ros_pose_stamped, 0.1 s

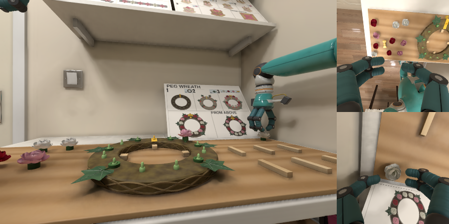R 616 -467 905, 0 1 -100, -28 96 1, 49, tips 0 -34 130, 12 32 131, -12 32 131. L 480 284 1179, 0 0 -100, 0 -100 0, 32, tips 0 25 130, 12 -24 131, -12 -24 131. Base. Head -9 0. Camera 184 -15 980, 99 -16 0, -16 -99 0
right_pose: {position: {x: 0.6159, y: -0.4668, z: 0.9045}, orientation: {x: 0.144, y: -0.990, z: -0.005, w: 0.001}}
right_gripper: {position: 0.0487}
right_thumb: {thumb_x: 0.0000, thumb_y: -0.0336, thumb_z: 0.1299}
right_index: {index_x: 0.0115, index_y: 0.0323, index_z: 0.1311}
right_middle: {middle_x: -0.0115, middle_y: 0.0322, middle_z: 0.1310}
left_pose: {position: {x: 0.4800, y: 0.2844, z: 1.1785}, orientation: {x: 1.000, y: 0.001, z: 0.000, w: 0.000}}
left_gripper: {position: 0.0324}
left_thumb: {thumb_x: 0.0000, thumb_y: 0.0254, thumb_z: 0.1296}
left_index: {index_x: 0.0115, index_y: -0.0241, index_z: 0.1306}
left_middle: {middle_x: -0.0115, middle_y: -0.0241, middle_z: 0.1306}
base: {forward: 0.0000, left: 0.0000, turn_left: 0.000}
head: {pan: -0.164, tilt: -0.001}

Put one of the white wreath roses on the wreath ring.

right_pose: {position: {x: 0.6165, y: -0.4669, z: 0.8791}, orientation: {x: 0.144, y: -0.990, z: -0.004, w: -0.002}}
right_gripper: {position: 0.0490}
right_thumb: {thumb_x: 0.0000, thumb_y: -0.0337, thumb_z: 0.1299}
right_index: {index_x: 0.0115, index_y: 0.0323, index_z: 0.1310}
right_middle: {middle_x: -0.0115, middle_y: 0.0320, middle_z: 0.1308}
left_gripper: {position: 0.0325}
left_thumb: {thumb_x: 0.0000, thumb_y: 0.0251, thumb_z: 0.1300}
left_index: {index_x: 0.0115, index_y: -0.0241, index_z: 0.1305}
left_middle: {middle_x: -0.0115, middle_y: -0.0241, middle_z: 0.1305}
base: {forward: 0.0000, left: 0.0001, turn_left: 0.000}
